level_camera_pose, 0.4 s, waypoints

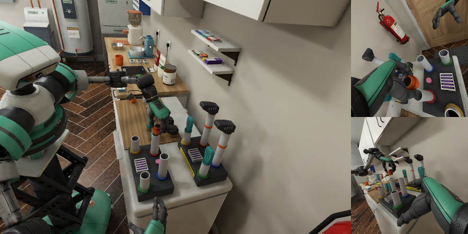R -30 679 341, -34 45 83, 72 -45 53, 96, tips 15 -12 123, 21 106 124, 4 106 125, -13 107 122, -28 104 102. L -14 595 692, 0 100 0, -78 -1 63, 38, tips 16 -18 124, 24 -71 125, 6 -72 125, -10 -43 56, -22 -42 51. Base. Camera 857, 7 60 80, 99 -12 0
R492670335466545583572455553096t500500500i500500500m500500500r500500500l500500500 L496649423500600500422499563038t500500500i500500500m500500500r500500500l500500500 B500500500

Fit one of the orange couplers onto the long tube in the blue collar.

L506651398500600500424500565023t502477495i498511498m500511497
